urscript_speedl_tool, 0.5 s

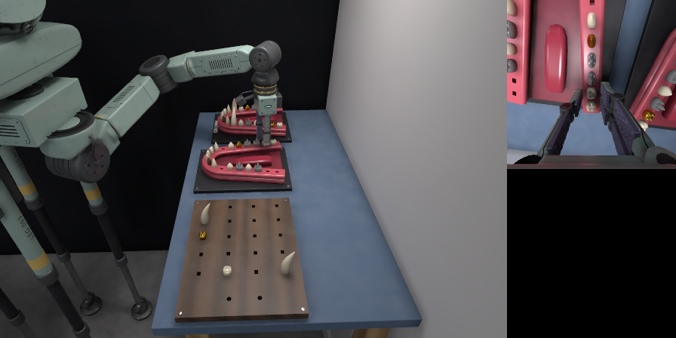R 29 526 879, 1 100 -1, -17 1 99, 30. Camera 584, -1 59 80, 100 1 0

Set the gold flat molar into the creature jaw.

speedl(in_tool([0.060, -0.096, -0.053, 0.00, 0.01, -0.41]), a=5)
rq_move(192)
